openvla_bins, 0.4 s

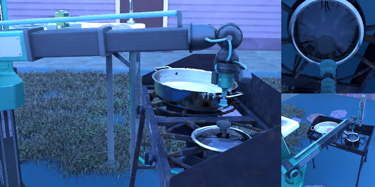R 233 32 951, -1 95 30, -86 14 -48, 40. Camera 1159, 1 -95 -30

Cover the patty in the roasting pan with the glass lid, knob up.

129 130 129 128 128 128 255
